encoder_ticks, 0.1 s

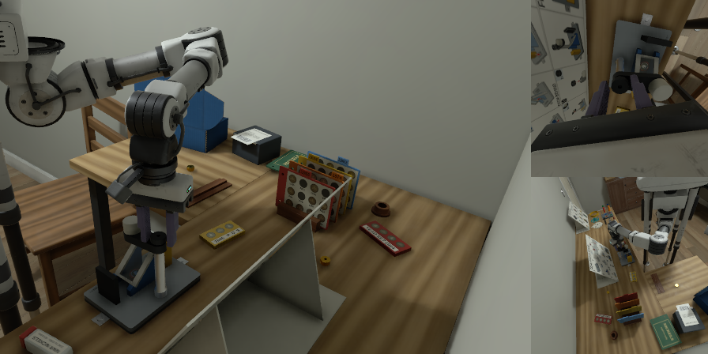R joints 2 105 85 125 75 85 1, 400 -356 151, 1 0 -100, -79 61 0, 37. Torso joints 618. Base. Camera 271 -954 606, 42 77 -48, 89 -44 9
2071,3245,3018,3465,2903,3020,2059,37,618,0,0,2048

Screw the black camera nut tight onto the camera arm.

2070,3285,3039,3464,2879,2983,1717,37,618,0,0,2048
